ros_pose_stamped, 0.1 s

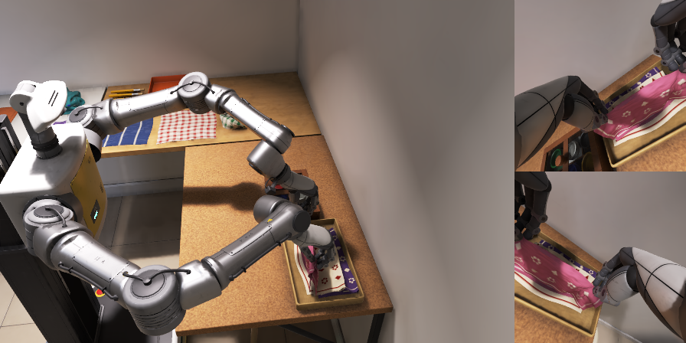R 746 -273 910, 2 -1 -100, 100 -1 2, 0, tips 18 46 132, 25 61 134, 6 62 134, -11 59 131. L 749 -97 914, 2 0 -100, -100 2 -2, 0, tips 18 -47 133, 25 -60 135, 6 -58 134, -11 -54 131. Base. Camera 543 -986 1805, 6 78 -63, 99 -11 -4
right_pose: {position: {x: 0.7458, y: -0.2728, z: 0.9105}, orientation: {x: 0.711, y: 0.703, z: 0.004, w: 0.009}}
right_gripper: {position: 0.0000}
right_thumb: {thumb_x: 0.0179, thumb_y: 0.0456, thumb_z: 0.1322}
right_index: {index_x: 0.0246, index_y: 0.0606, index_z: 0.1343}
right_middle: {middle_x: 0.0060, middle_y: 0.0617, middle_z: 0.1343}
right_ring: {ring_x: -0.0109, ring_y: 0.0587, ring_z: 0.1314}
left_pose: {position: {x: 0.7492, y: -0.0973, z: 0.9143}, orientation: {x: -0.701, y: 0.713, z: -0.007, w: 0.008}}
left_gripper: {position: 0.0000}
left_thumb: {thumb_x: 0.0180, thumb_y: -0.0467, thumb_z: 0.1332}
left_index: {index_x: 0.0251, index_y: -0.0597, index_z: 0.1349}
left_middle: {middle_x: 0.0061, middle_y: -0.0576, middle_z: 0.1344}
left_ring: {ring_x: -0.0114, ring_y: -0.0544, ring_z: 0.1310}
base: {forward: 0.0000, left: 0.0000, turn_left: 0.000}

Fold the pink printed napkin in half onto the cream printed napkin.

right_pose: {position: {x: 0.7508, y: -0.2725, z: 0.9082}, orientation: {x: 0.712, y: 0.702, z: 0.005, w: 0.008}}
right_thumb: {thumb_x: 0.0179, thumb_y: 0.0485, thumb_z: 0.1312}
right_index: {index_x: 0.0242, index_y: 0.0582, index_z: 0.1335}
right_middle: {middle_x: 0.0059, middle_y: 0.0609, middle_z: 0.1339}
right_ring: {ring_x: -0.0109, ring_y: 0.0586, ring_z: 0.1314}
left_pose: {position: {x: 0.7534, y: -0.0982, z: 0.9132}, orientation: {x: -0.701, y: 0.713, z: -0.006, w: 0.008}}
left_thumb: {thumb_x: 0.0180, thumb_y: -0.0526, thumb_z: 0.1311}
left_index: {index_x: 0.0241, index_y: -0.0542, index_z: 0.1329}
left_middle: {middle_x: 0.0061, middle_y: -0.0563, middle_z: 0.1337}
left_ring: {ring_x: -0.0114, ring_y: -0.0543, ring_z: 0.1310}
base: {forward: -0.0001, left: 0.0000, turn_left: 0.000}
